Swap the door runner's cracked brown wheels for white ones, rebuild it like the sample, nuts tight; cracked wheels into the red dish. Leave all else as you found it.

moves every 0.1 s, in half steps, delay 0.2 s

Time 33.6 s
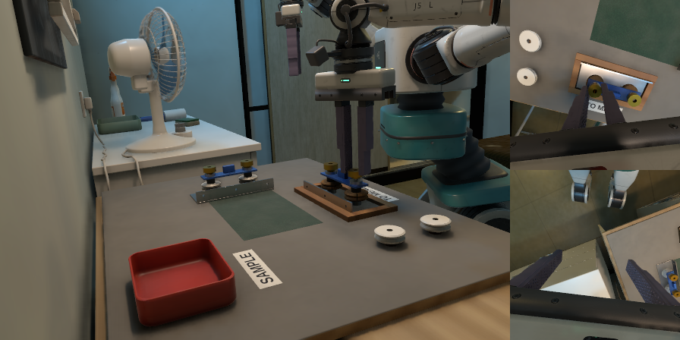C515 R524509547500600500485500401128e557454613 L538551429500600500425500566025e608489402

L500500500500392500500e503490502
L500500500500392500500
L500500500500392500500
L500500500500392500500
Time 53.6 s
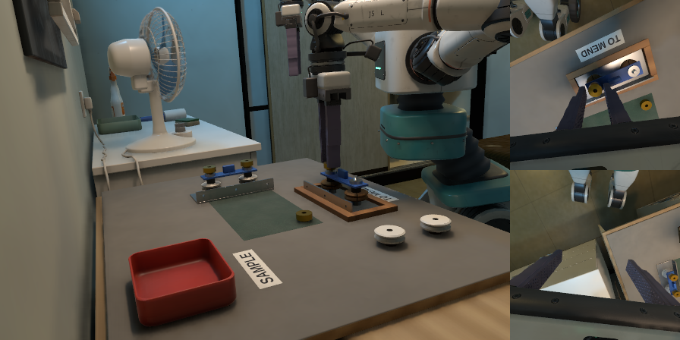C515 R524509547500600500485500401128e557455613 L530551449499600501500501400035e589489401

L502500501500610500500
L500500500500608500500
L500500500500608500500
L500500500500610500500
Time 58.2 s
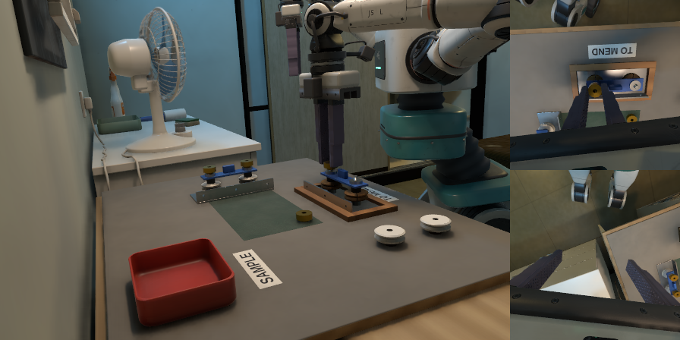C515 R524509547500600500485500401128e557454613 L531551449500600500555500416025e589487401

L500500500500390500500
L500500500500390500500e505478506
L500500500500392500500
L500500500500416500500
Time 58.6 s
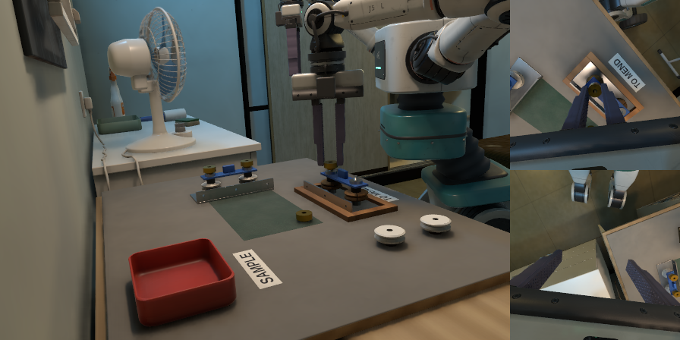C515 R524509547500600500485500401128e557454613 L531551449500600500599500485025e590482403

L500500500500460500500
L500500500500490500500
hold
hold
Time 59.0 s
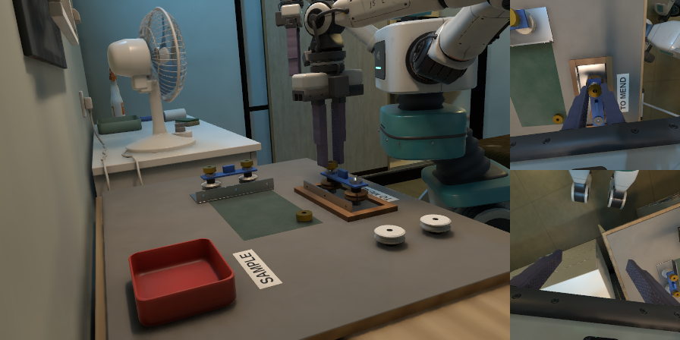C515 R524509547500600500485500401128e557455613 L531551449500600500591500542025e591477404

L500500500500500500510
hold
hold
hold
L500500500500526500500
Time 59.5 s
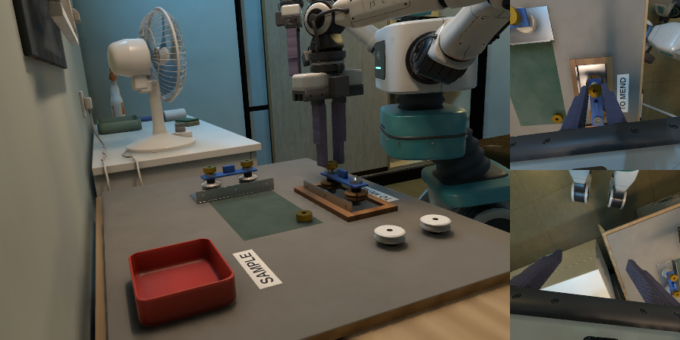C515 R524509547500600500485500401128e557454613 L531551449500600500590500543035e591477404

L500500500500570500500
L500500500500600500500
L500500500500608500500
L500500500500608500500
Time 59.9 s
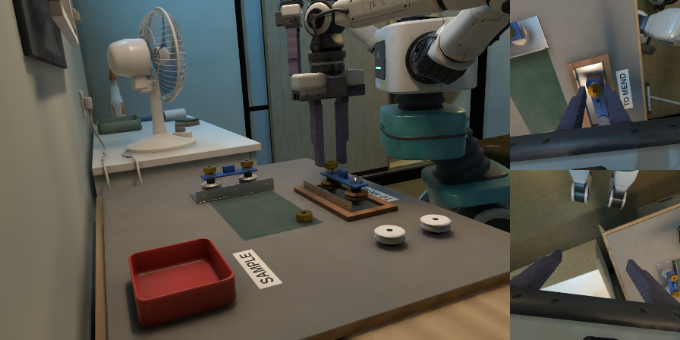C515 R524509547500600500485500401128e557455613 L531551449500600500598500519035e591480404

L500500500500610500500
L500500500500610500500
L500500500500610500500
L501500498498610499500
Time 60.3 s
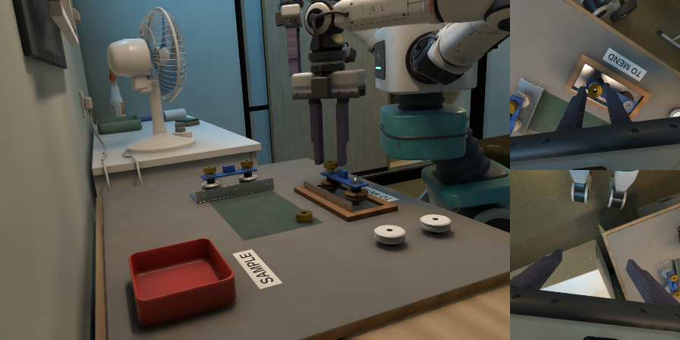C515 R524509547500600500485500401128e557455613 L531551449500600500580500440035e590485402

L500500500500608500500
L500500500500608500500
L500500500499610502500
L500502500499610502500
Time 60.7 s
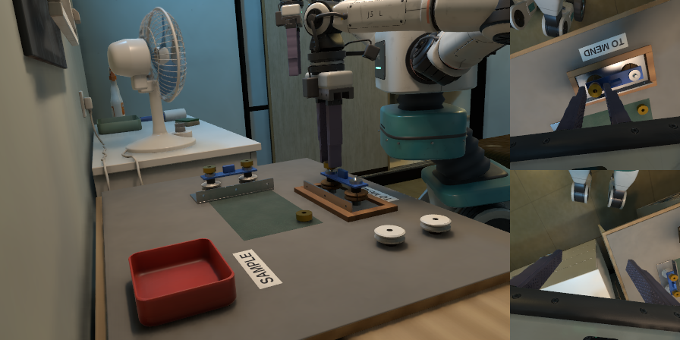C515 R524509547500600500485500401128e557455613 L531551449500600500510500400035e588489401

L500500500500610500500
L500500500498610499500
L500500500500610500500
L500500500500608500500
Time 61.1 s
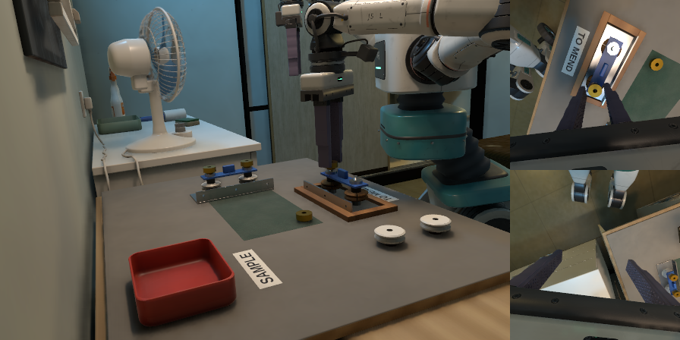C515 R524509547500600500485500401128e557455613 L531551449500600500433500426035e588492401

L501500498500608500500
L500502500500610500500
L500500500500610500500
L500500500499610502500
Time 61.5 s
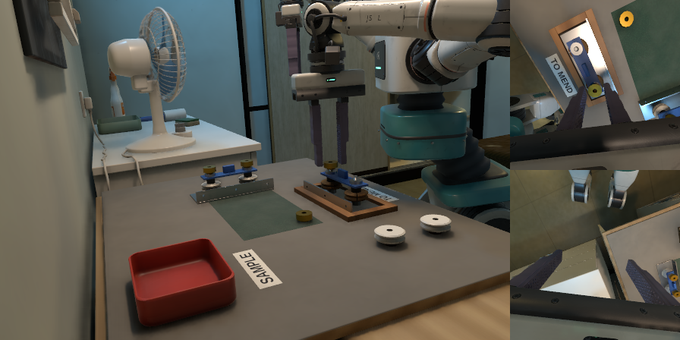C515 R524509547500600500485500401128e557455613 L531551449500600500400500500035e587493400

L500500500499610502500
L500500500500610500500
L500500500500608500500
L500500500500608500500
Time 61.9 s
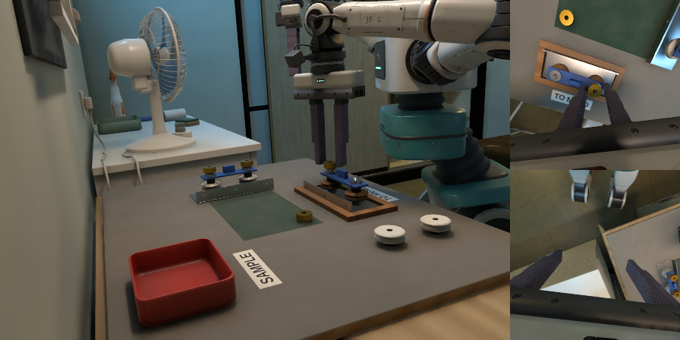C515 R524509547500600500485500401128e557455613 L531551449500600499433500575035e587494400

L500500500500610500500
L500500500500586500500
L500500500500540500500
hold
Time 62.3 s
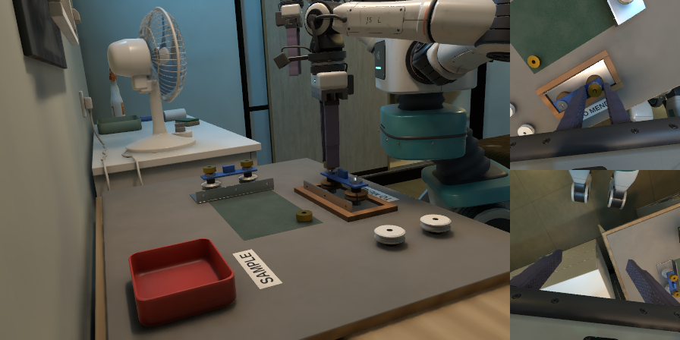C515 R524509547500600500485500401128e557455613 L531551449500600500510500599035e587495400

hold
L500500500500500500465
hold
hold
hold
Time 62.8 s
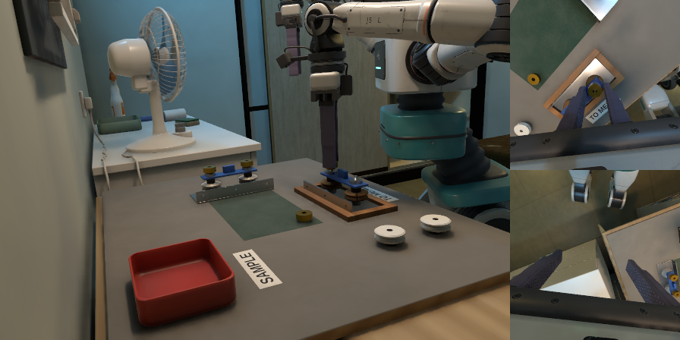C515 R524509547500600500485500401128e557455613 L531551449500600500528500596035e587495400

hold
hold
L500500500500492500500
L500500500500454500500
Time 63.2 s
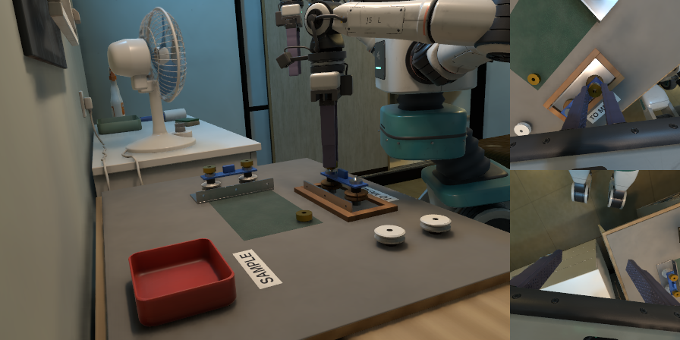C515 R524509547500600500485500401128e557455613 L531551449500600500528500596025e587495400

L500500500500412500500
L500500500500394500500
L500500500500390500500
L500500500500390500500
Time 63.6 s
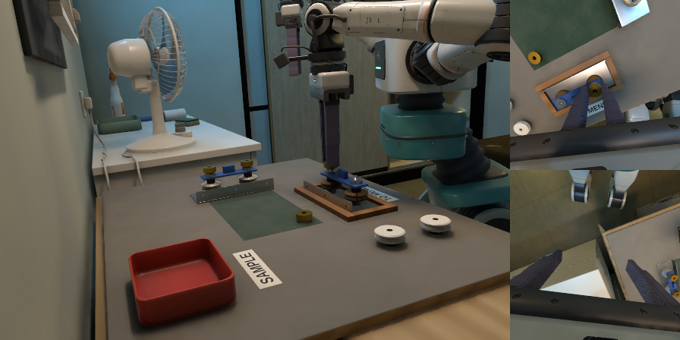C515 R524509547500600500485500401128e557455613 L531551449500600500484500599025e587495400

L500500500500390500500
L500500500500390500500e504498498
L500500500500390500500
L500500500500392500500
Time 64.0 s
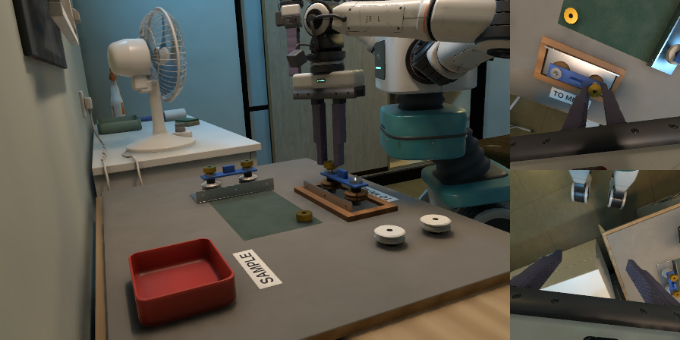C515 R524509547500600500485500401128e557455613 L531551449500600500416500554025e587494400

L500500500502390501500
L500500500500390500500
L500500500500390500500
L500500500500390500500e503496500
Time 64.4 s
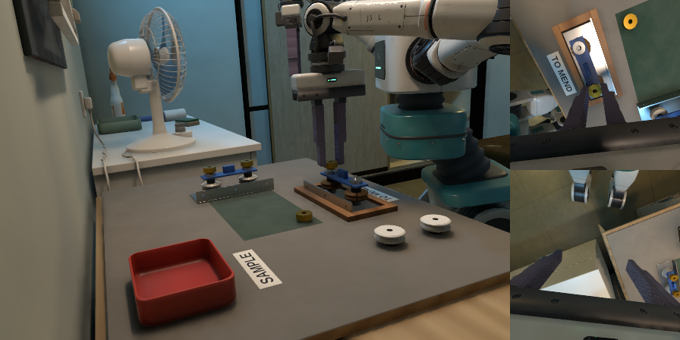C515 R524509547500600500485500401128e557454613 L531551449500600500404500473025e587493400

L500500500500390500500
L500500500500390500500
L500500500500390500500
L500500500500392500500
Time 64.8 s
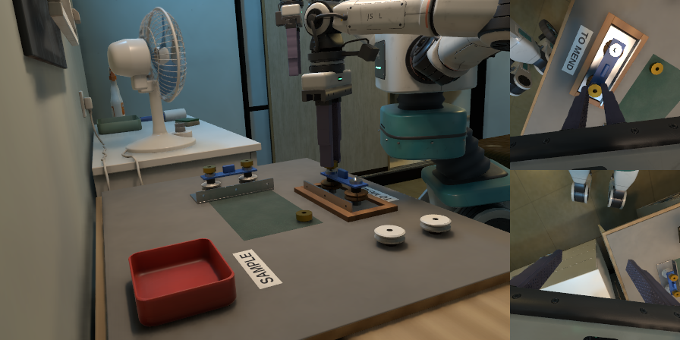C515 R524509547500600500485500401128e557454613 L531551449500600500455500411025e588491401

L500500500500392500500
L500500500500390500500
L500500500500390500500
L500500500500390500500
